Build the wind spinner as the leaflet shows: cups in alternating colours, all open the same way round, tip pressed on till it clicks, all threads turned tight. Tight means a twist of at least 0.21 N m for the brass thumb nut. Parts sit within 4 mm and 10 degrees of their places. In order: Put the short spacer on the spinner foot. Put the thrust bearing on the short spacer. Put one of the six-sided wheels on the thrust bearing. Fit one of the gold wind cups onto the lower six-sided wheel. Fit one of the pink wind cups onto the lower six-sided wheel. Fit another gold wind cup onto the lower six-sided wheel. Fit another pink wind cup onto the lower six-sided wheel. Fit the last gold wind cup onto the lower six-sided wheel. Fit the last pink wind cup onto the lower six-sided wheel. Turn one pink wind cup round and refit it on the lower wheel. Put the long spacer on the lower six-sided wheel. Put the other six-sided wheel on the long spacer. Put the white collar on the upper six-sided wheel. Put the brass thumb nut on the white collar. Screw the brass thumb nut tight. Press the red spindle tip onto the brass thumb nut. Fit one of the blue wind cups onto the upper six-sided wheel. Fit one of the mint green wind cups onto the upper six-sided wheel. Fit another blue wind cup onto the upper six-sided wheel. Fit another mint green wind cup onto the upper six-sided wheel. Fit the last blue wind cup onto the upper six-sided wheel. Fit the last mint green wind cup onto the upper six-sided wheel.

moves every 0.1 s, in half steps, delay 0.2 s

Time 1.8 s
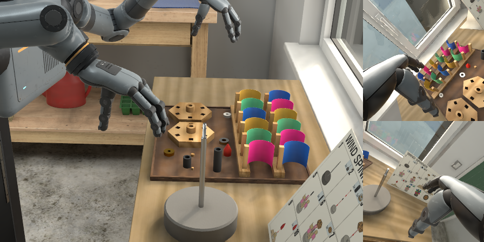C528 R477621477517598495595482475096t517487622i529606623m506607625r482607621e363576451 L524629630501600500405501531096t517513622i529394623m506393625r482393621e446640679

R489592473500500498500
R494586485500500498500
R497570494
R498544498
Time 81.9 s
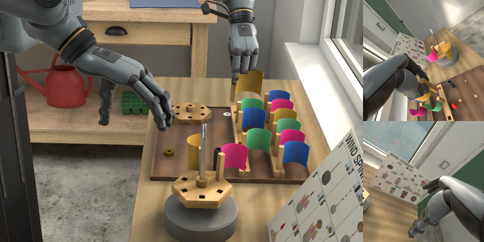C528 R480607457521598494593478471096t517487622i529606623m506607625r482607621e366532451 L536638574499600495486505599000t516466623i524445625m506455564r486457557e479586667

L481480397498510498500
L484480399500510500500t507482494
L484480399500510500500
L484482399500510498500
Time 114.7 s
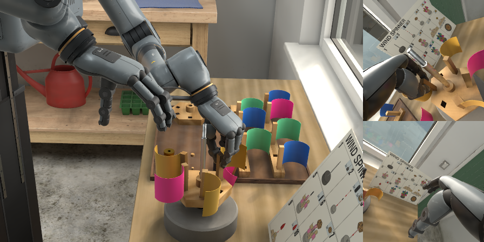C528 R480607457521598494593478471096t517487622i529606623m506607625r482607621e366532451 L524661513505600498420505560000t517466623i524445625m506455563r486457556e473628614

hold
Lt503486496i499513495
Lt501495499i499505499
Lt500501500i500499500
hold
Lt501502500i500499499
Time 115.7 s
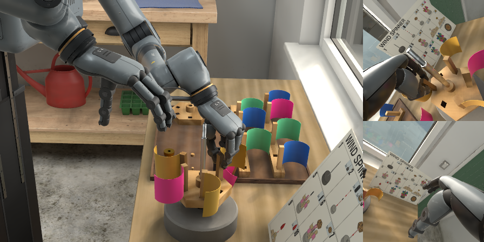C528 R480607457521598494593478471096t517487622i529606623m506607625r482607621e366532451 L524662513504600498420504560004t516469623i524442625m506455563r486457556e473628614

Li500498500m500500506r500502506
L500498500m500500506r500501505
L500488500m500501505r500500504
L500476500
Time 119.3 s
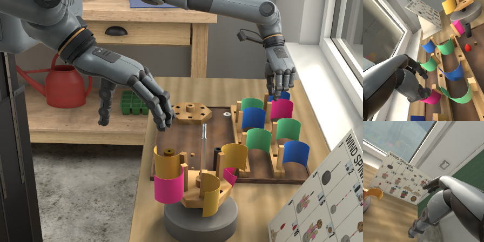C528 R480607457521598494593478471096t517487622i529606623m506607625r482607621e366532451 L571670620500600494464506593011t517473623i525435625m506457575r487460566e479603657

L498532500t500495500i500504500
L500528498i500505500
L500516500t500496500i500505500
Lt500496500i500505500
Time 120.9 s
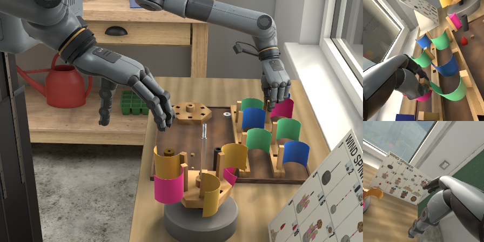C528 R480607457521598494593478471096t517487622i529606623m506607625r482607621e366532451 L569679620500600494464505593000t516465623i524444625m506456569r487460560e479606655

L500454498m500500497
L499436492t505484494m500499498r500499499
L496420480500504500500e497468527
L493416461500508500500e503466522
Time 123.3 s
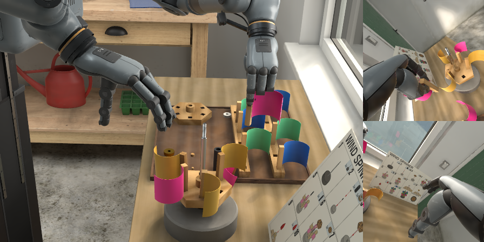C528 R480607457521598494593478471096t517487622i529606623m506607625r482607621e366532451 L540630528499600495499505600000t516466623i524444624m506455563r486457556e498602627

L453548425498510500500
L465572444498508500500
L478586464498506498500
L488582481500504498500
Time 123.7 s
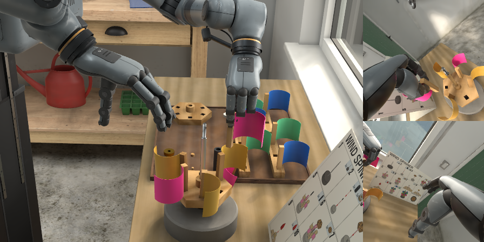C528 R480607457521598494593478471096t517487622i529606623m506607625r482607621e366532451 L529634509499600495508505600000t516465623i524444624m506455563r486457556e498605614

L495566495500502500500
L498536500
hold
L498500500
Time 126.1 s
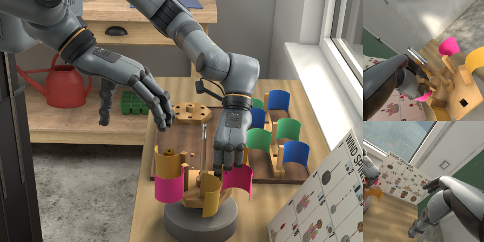C528 R480607457521598494593478471096t517487622i529606623m506607625r482607621e366532451 L524662501500600494517506598000t516465623i524444624m506455563r486457556e494611608

L496502497500516500500
L493500491500532500500
L490500487500536500500
L488500487500538500500
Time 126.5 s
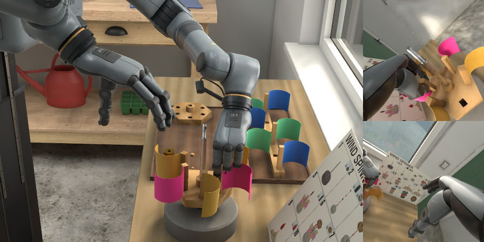C528 R480607457521598494593478471096t517487622i529606623m506607625r482607621e366532451 L523662501500600494522506597000t517465623i524444624m506455563r486457556e494610607

L489500489500538500500
L489500491500538500500
L487500492500538500500
L487500492500536500500
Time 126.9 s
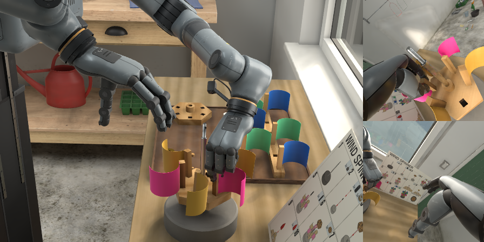C528 R480607457521598494593478471096t517487622i529606623m506607625r482607621e366532451 L521662498498600495549505587000t517465623i524444624m506455563r486457556e496606599

L487500494500534500500
L489500495500530500500t504486496i499513495
L494500499500518500500t501495499i499504499
L498500500t500501500i500499500
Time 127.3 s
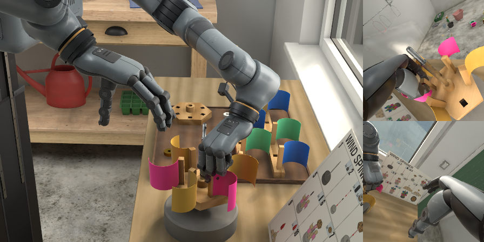C528 R480607457521598494593478471096t517487622i529606623m506607625r482607621e366532451 L518662496497600495571505570000t517465623i524444624m506455563r486457556e496602589

Lt500501500
Lt500502500i500499500
Lt500502500i500498500
Lt501506500i501494500m500501502r500501502
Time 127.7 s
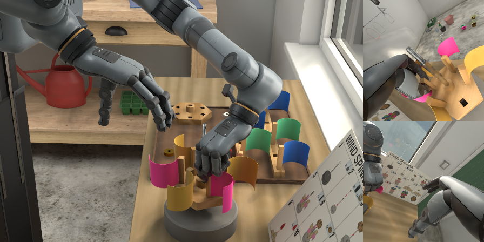C528 R480607457521598494593478471096t517487622i529606623m506607625r482607621e366532451 L517662496497600495577505564002t516467623i524442625m506455563r486457556e496601586

Li501493500m500501505r500501505
Lm500500506r500501505
Lt500501500m500500506r500501505
L500498500m500500505r500501505
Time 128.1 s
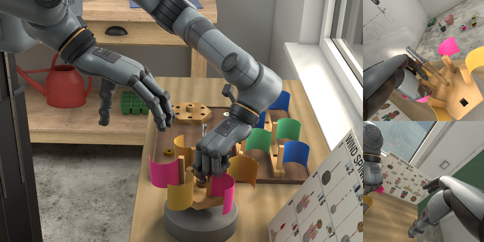C528 R480607457521598494593478471096t517487622i529606623m506607625r482607621e366532451 L517662496497600495576505564009t517472624i525437625m506456566r487458558e496601586

L500490500m500501505r500501505
L500480500
L500466500
L500454502
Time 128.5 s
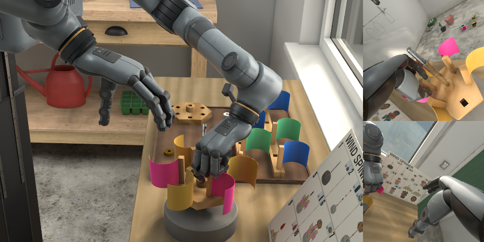C528 R480607457521598494593478471096t517487622i529606623m506607625r482607621e366532451 L517661496497600495576505564012t517473624i525434625m506456573r487459565e496601586

L507442507496494497500
L516440514491486491500
L527452525488478487500e517502570
L539468536486476484500
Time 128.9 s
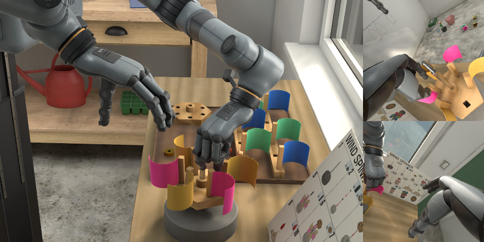C528 R480607457521598494593478471096t517487622i529606623m506607625r482607621e366532451 L518651496498600494575505566011t517473624i525434625m506456575r487460567e498599591

L545486541486476482500
L547498541486474484500
L547506541486474484500
L548510543488476481500
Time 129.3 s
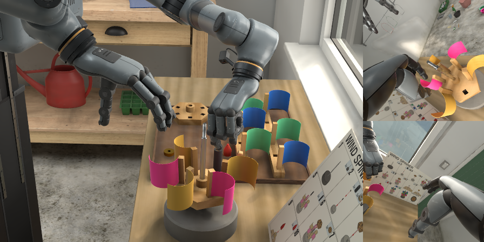C528 R480607457521598494593478471096t517487622i529606623m506607625r482607621e366532451 L526643503513598485563504578011t517473624i525434625m506456575r487460567e501601607

L542512543487476479500
L532512544487474479500
L520514548489474479500
L510514549489474477500
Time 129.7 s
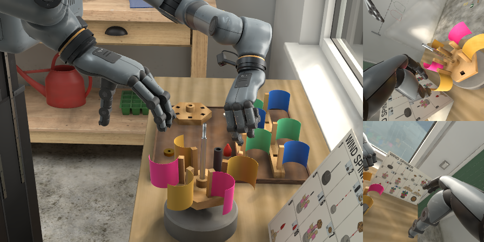C528 R480607457521598494593478471096t517487622i529606623m506607625r482607621e366532451 L536644511527594480549504587011t517473624i525434625m506456575r487460567e497605621

L498512549491474477500
L488512550493474477500
L478512551493474477500
L470514550493474477500
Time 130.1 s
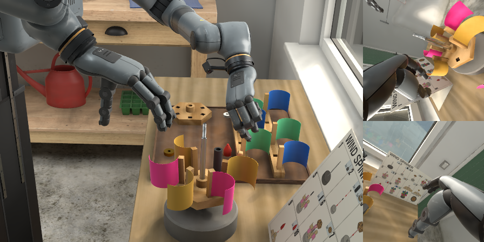C528 R480607457521598494593478471096t517487622i529606623m506607625r482607621e366532451 L541647522546586479532506595011t517473624i525434625m506456575r487460567e488612635

L462516551495474476500
L456518550497474476500
L456526550497474476500
L459538547497474476500
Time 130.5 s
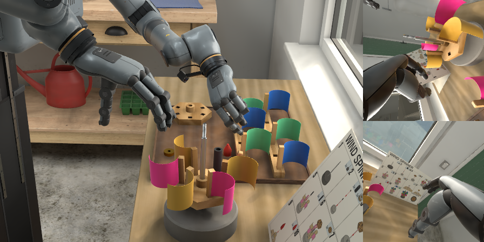C528 R480607457521598494593478471096t517487622i529606623m506607625r482607621e366532451 L535650535566574487511507599011t517473624i525434625m506456575r487460567e469622644

L465558541497474476500
L470572534499476478500
L478572521500482484500
L489562507501490490500
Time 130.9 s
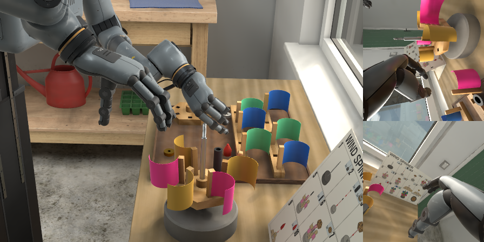C528 R480607457521598494593478471096t517487622i529606623m506607625r482607621e366532451 L527657546579561499493510599011t517473624i525434625m506456575r487460567e439632643

L496538502
L500514502
L500504502500498500500
hold
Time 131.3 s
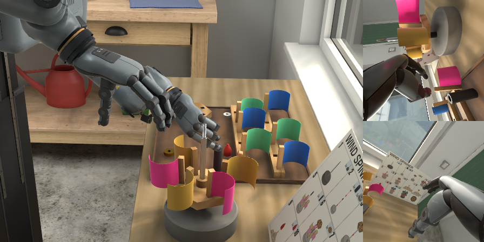C528 R480607457521598494593478471096t517487622i529606623m506607625r482607621e366532451 L524669549584555506486511598011t517473624i525434625m506456575r487460567e421634633

hold
L520510502498506502500
L539520505498512502500
L543522507498510502500
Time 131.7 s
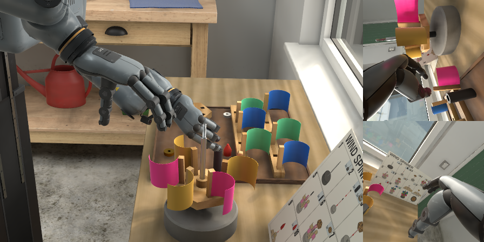C528 R480607457521598494593478471096t517487622i529606623m506607625r482607621e366532451 L523670549584555507485511598011t517473624i525434625m506456575r487460567e420635632

L539520505498508502500
L531516502
L522514499t500497500i500503500
L518514500t500495500i500505500
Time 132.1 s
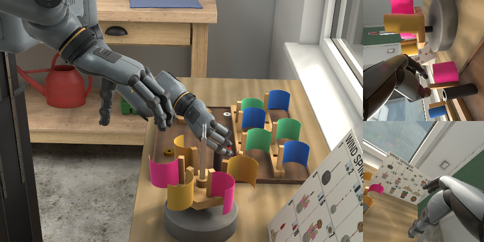C528 R480607457521598494593478471096t517487622i529606623m506607625r482607621e366532451 L532674550583556500492512599011t517473624i525434625m506456575r487460567e431635636

L518512500i500506500
L512508501t499500500i500502500
L504504502t500495499i499506498m500500499r500500499
Lt500499500i500501500m500500501r500501500
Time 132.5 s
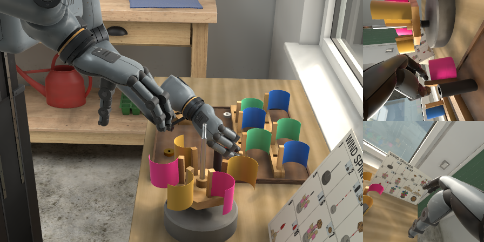C528 R480607457521598494593478471096t517487622i529606623m506607625r482607621e366532451 L537677550583556499493512599005t517469624i525439625m506456575r487460567e435635634

Lt501497499i500504499m500499500r500501500
Lt501491497i499510496m500500498r500500498
Lt502483494i499517492m500500497r500500497
Lt502482493i499517492m500500497r500500497
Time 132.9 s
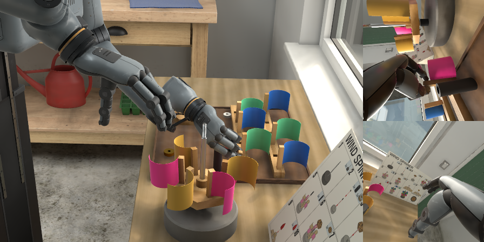C528 R480607457521598494593478471096t517487622i529606623m506607625r482607621e366532451 L537678550583556499493512599002t517467623i525441625m506456575r487460566e435635634

Lt503483494m500500497r500500497
Li499516493m500500497r500500497
Lm500500497r500500497
Lm500500497r500500497
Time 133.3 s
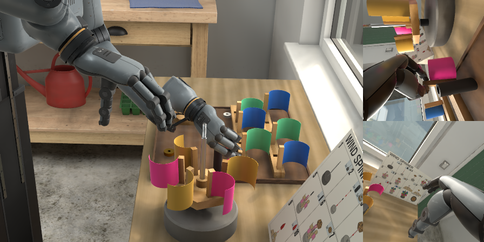C528 R480607457521598494593478471096t517487622i529606623m506607625r482607621e366532451 L537678550583556499493512599000t516465622i524444623m506456571r487460563e435635634

hold
L500500500m500500497r500499498
L500494500
L500488500
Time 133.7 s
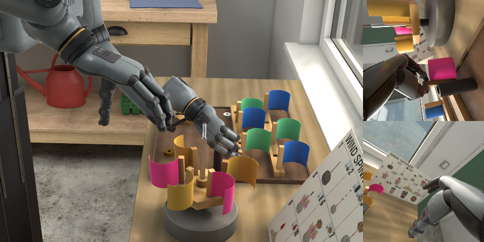C528 R480607457521598494593478471096t517487622i529606623m506607625r482607621e366532451 L537678550583556499493512599000t516465622i524444623m506456567r487460559e435635634

L500478500m500499498r500499499
L500468500
L500462500
L500462500t506483494r500499499
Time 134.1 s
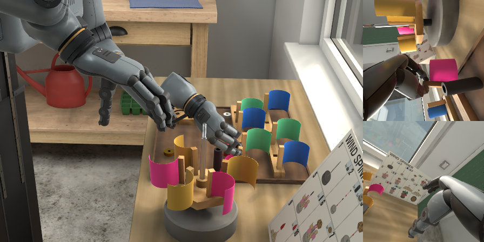C528 R480607457521598494593478471096t517487622i529606623m506607625r482607621e366532451 L537674550583556499493512599000t515465622i524444623m506455564r487459557e436635636

L500476500
L500492500
hold
hold
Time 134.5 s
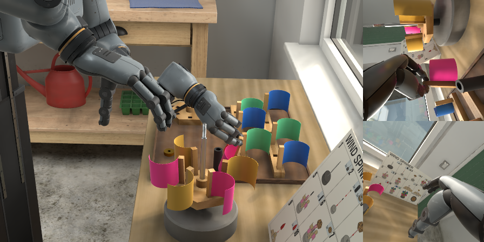C528 R480607457521598494593478471096t517487622i529606623m506607625r482607621e366532451 L537668550583556499493512599000t515465622i524444623m506455564r486458556e440633641

L500466502500498504500
L500432504499494508500
L497416510499490512500
L494416521500484518500
L491432527499480522500
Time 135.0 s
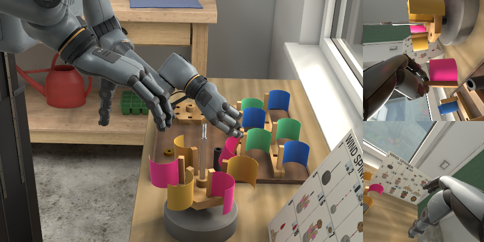C528 R480607457521598494593478471096t517487622i529606623m506607625r482607621e366532451 L537660550581558501490512599000t515465622i524444623m506455564r486457556e444631644

L488458534497478527500
L487482540497478527500
L487500542497476527500
L487514544495476527500
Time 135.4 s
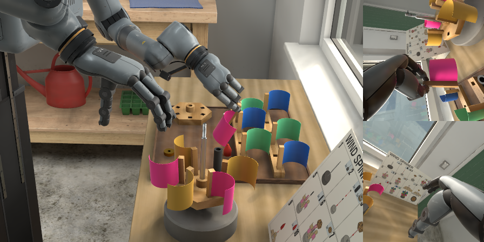C528 R480607457521598494593478471096t517487622i529606623m506607625r482607621e366532451 L535647556570571510475511596000t515465622i524444623m506455564r486457556e450627649

L485524546495476527500
L485530546495476527500
L487532546493478527500
L487530546491478525500e468504502
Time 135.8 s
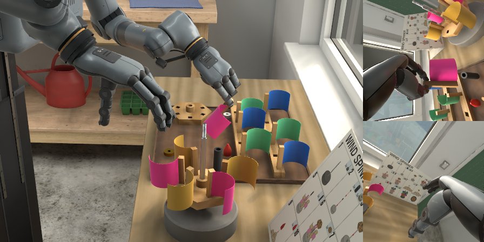C528 R480607457521598494593478471096t517487622i529606623m506607625r482607621e366532451 L531650567551584518456507590000t515465622i524444623m506455564r486457556e446627650

L486530548491476523500e466504502
L486530548491476523500e470500506
L488530548489478526500
L488530548487478524500
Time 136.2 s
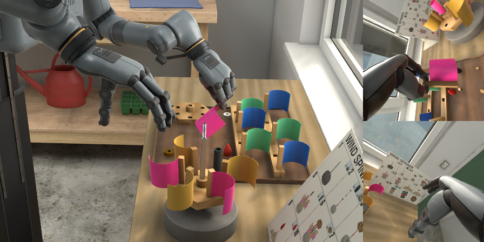C528 R480607457521598494593478471096t517487622i529606623m506607625r482607621e366532451 L527657577530593519440503580000t515465622i524444623m506455564r486457556e439627651

L487530546487476524500
L487530546487476524500
L487530546487478522500
L488530548487478522500
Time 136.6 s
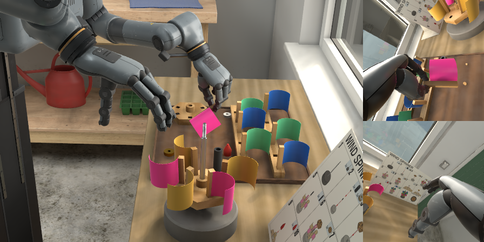C528 R480607457521598494593478471096t517487622i529606623m506607625r482607621e366532451 L524664587509599513427497568000t515465622i524444623m506455564r486457556e433627653

L488532548485478522500
L485532546485478522500
L485530546484476520500t507483494
L488530548482476520500
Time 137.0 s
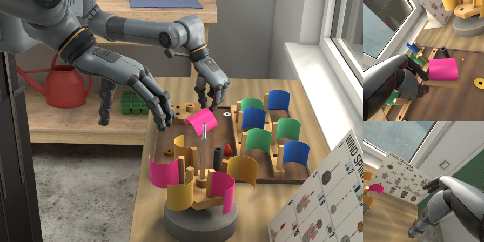C528 R480607457521598494593478471096t517487622i529606623m506607625r482607621e366532451 L520671597490600502417491556000t515465622i524444623m506455564r486457556e427626654

L487530546482478520500
L487528544484480520500
L490524537488482518500
L494514521493488509500
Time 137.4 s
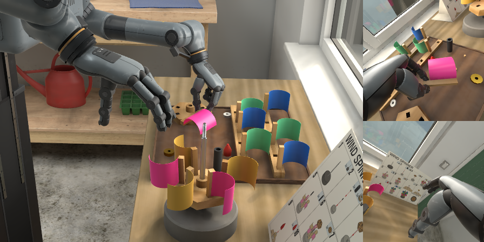C528 R480607457521598494593478471096t517487622i529606623m506607625r482607621e366532451 L517678607476596486411484542000t517465622i524444624m506455564r486457556e422625654

L497504506
hold
hold
L500518500500504500500
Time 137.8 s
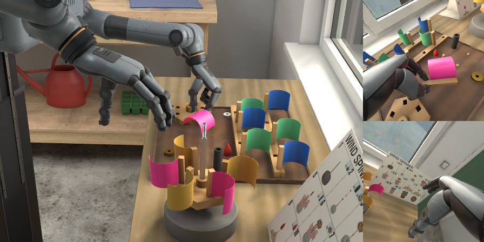C528 R480607457521598494593478471096t517487622i529606623m506607625r482607621e366532451 L515681612470593477409479535000t517465623i524444624m506455564r486457556e421624654

L498536502498506500500
L496540502498506500500
L494538501498506500500t504482494
L496536500
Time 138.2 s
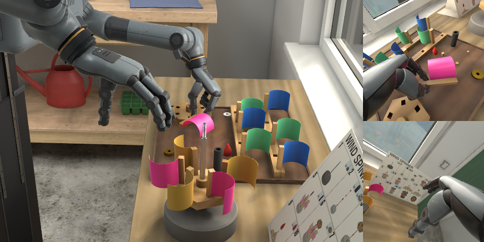C528 R480607457521598494593478471096t517487622i529606623m506607625r482607621e366532451 L515685612469592477410479537000t517465623i524444624m506455564r486457556e421625654

L496532500500504500500
L498522500
L500514502
L500510500
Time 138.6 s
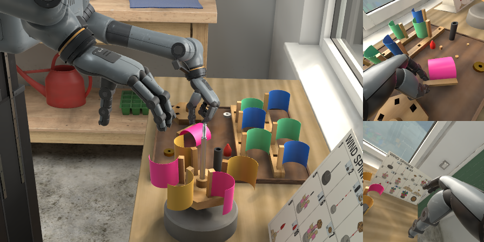C528 R480607457521598494593478471096t517487622i529606623m506607625r482607621e366532451 L514693612468592478411479541000t517465623i524444624m506455564r486457556e423625654

L500508500
L498506500
hold
hold
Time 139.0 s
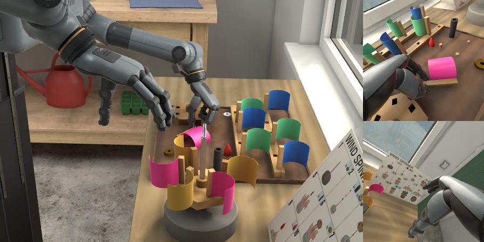C528 R480607457521598494593478471096t517487622i529606623m506607625r482607621e366532451 L514695612468592478411480541000t517465623i524444623m506455564r486457556e423626653

L498504500498500502500t503486495i499512495
L498502502t501495499i500504499
Lt500501500i500499500
L498500500i500499500
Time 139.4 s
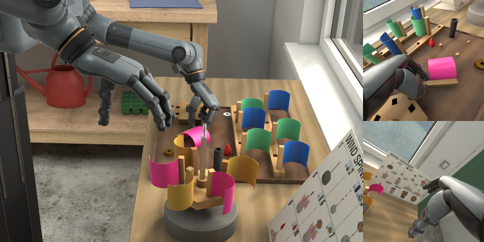C528 R480607457521598494593478471096t517487622i529606623m506607625r482607621e366532451 L514695612468592477411480541000t516466623i524444623m506455564r486457556e423626653

L502494502t501501500i500498500
L507484505t501501500i500497500
L511474507t501505500i501495500m500500502r500501502
L511466509t500503500m500501504r500501504
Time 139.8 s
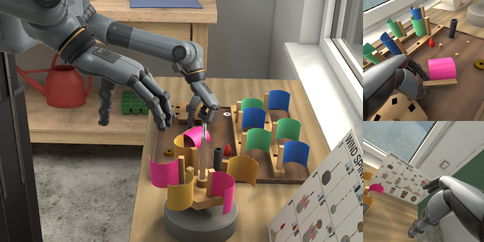C528 R480607457521598494593478471096t517487622i529606623m506607625r482607621e366532451 L514695612468592477411479542003t516468623i524442624m506455564r486457556e423625653

L513456510t500507500i501491501m500500506r500501505
L517448508502502498500t500511500i501487501m500500506r500501506e507494507
L521438489509504493500t500516500i501483501m500500505r500501505
L527434471515508488500t500518500i502482500m500501505r500501504
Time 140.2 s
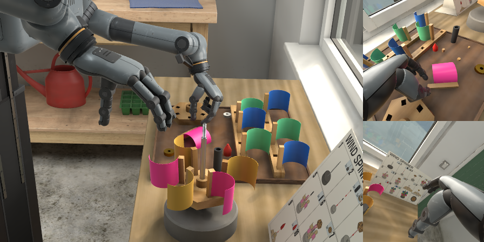C528 R480607457521598494593478471096t517487622i529606623m506607625r482607621e366532451 L516687614468592477411479541010t517472623i525436624m506456568r487459560e425624656

L538454449518512482500t500518500i502482500
L546482434521512477500t500518500i502483500
L538502435523512477500i501487500r500500501
L521512443523514477500t500509500
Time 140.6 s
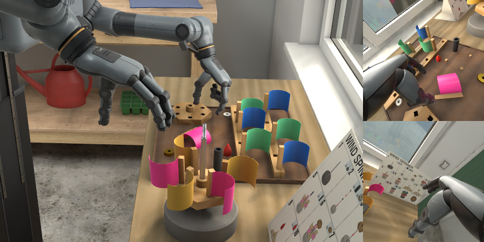C528 R480607457521598494593478471096t517487622i529606623m506607625r482607621e366532451 L522675611474596486412483544037t517490623i527417625m506456574r487460565e429624656

L496516454521514475500i500497500
L476516465521514473500
L455516475521514473500
L443514483521514473500
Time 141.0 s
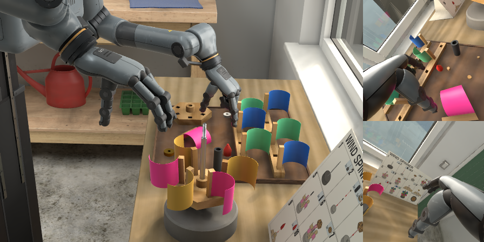C528 R480607457521598494593478471096t517487622i529606623m506607625r482607621e366532451 L529677597493600507415490551063t516508623i528400625m506456575r487460567e434628651

L434516488521512473500
L430516490519512475500
L435514496517512478500
L443512499514510482500
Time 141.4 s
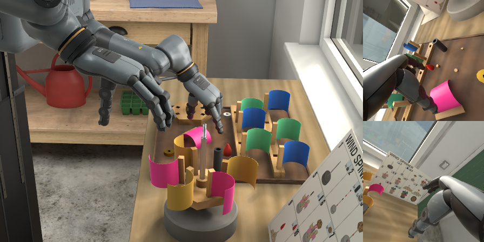C528 R480607457521598494593478471096t517487622i529606623m506607625r482607621e366532451 L518680593515596523419499559063t517508623i528400625m506456575r487460567e420627649

L466508500507506491500
L490504501
hold
hold
